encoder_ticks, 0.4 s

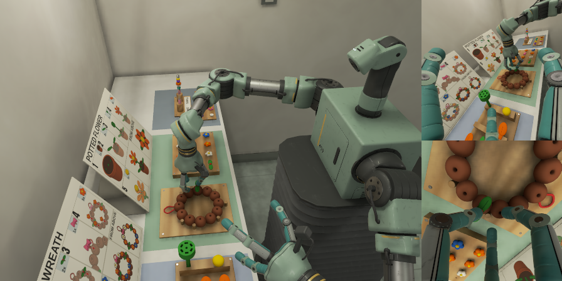R joints 93 21 -95 88 126 -105 98, 529 -76 60, -1 0 -100, 100 3 -1, 35, tips 0 -25 145, 22 13 146, -22 13 147. L joints 12 52 31 123 -86 80 -125, 406 291 294, 52 -85 -7, -82 -52 23, 142, tips 0 82 147, 71 -41 147, -71 -41 147. Torso joints 253. Base. Camera 515 684 871, -6 -77 -63, -100 9 -1
3104,2286,972,3045,3487,853,3161,35,0,-25,145,22,13,146,-22,13,147,2183,2635,2397,3453,1072,2960,625,142,0,82,147,71,-41,147,-71,-41,147,253,0,0,2048

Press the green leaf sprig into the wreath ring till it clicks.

3135,2371,979,3161,3509,833,3206,36,0,-26,147,22,13,147,-22,13,147,2182,2635,2401,3457,1073,2960,628,142,0,82,147,71,-41,147,-71,-41,147,253,0,0,2048
